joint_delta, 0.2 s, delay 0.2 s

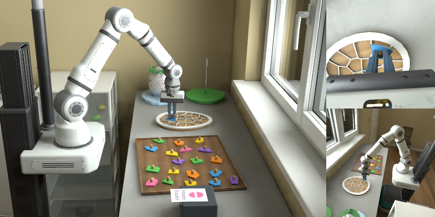R joints -33 30 109 0 41 -52, 483 273 65, 0 0 -100, -100 9 0, 11. Torso joints 409. Camera 407 -1610 809, 2 94 -35, 100 -2 0

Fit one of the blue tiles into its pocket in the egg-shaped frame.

R501518503500479499490
